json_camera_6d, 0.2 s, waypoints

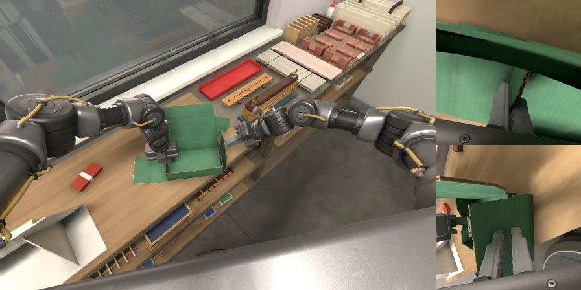R 43 -8 763, -72 32 61, 68 17 71, 10. L -199 77 806, 1 60 80, 99 -13 9, 2. Base. Head -11 56. Camera 737, 0 -56 -83
{"right": {"position": [0.043, -0.008, 0.763], "rotation": [-0.120, -0.933, 0.340, 0.681, 0.172, 0.712], "gripper": 0.010}, "left": {"position": [-0.199, 0.077, 0.806], "rotation": [-0.157, -0.787, 0.597, 0.988, -0.131, 0.087], "gripper": 0.002}, "base": [0.000, 0.000, 0.000], "head": [-0.185, 0.976]}

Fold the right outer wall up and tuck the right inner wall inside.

{"right": {"position": [0.038, -0.005, 0.768], "rotation": [-0.120, -0.933, 0.340, 0.681, 0.172, 0.712], "gripper": 0.050}, "left": {"position": [-0.200, 0.082, 0.811], "rotation": [-0.158, -0.775, 0.612, 0.987, -0.131, 0.089], "gripper": 0.000}, "base": [0.000, 0.000, 0.000], "head": [-0.185, 0.976]}
